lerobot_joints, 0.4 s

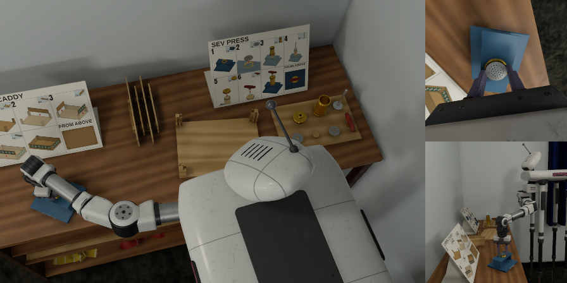R joints -91 92 100 54 81 83 146, 535 604 94, 1 -1 -100, -95 31 -1, 44. Torso joints 670. Base. Camera -166 280 1714, 40 -16 -90, -30 -95 4
{"j1.pos": -90.6, "j2.pos": 92.2, "j3.pos": 100.4, "j4.pos": 53.7, "j5.pos": 81.5, "j6.pos": 82.9, "j7.pos": 145.8, "grip.pos": 40, "t1.pos": 669.5, "forward.pos": 0.0, "left.pos": 0.0, "turn_left.pos": 0.0}

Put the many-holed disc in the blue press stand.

{"j1.pos": -90.5, "j2.pos": 92.2, "j3.pos": 100.4, "j4.pos": 53.7, "j5.pos": 81.5, "j6.pos": 82.9, "j7.pos": 145.8, "grip.pos": 60, "t1.pos": 669.6, "forward.pos": 0.1, "left.pos": 0.0, "turn_left.pos": 0.0}
